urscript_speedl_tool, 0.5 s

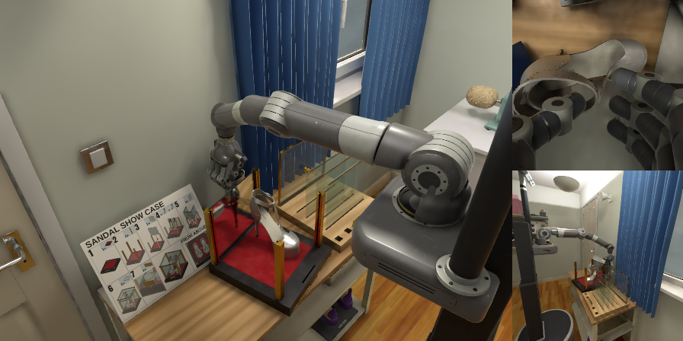R -151 894 1221, -7 100 2, -72 -3 -69, 24, tips 0 -25 176, 30 23 178, 0 22 178, -30 22 178. Base. Camera 1814, -2 57 82, 100 4 0

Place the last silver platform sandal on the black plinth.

speedl(in_tool([0.002, -0.001, 0.039, 0.00, 0.00, 0.00]), a=5)
rq_move(231)
set_thumb([0.000, 0.007, 0.000])
set_index([0.000, -0.009, 0.000])
set_middle([0.000, -0.010, 0.000])
set_ring([0.000, -0.008, 0.000])
set_base([0.000, 0.000, 0.000])
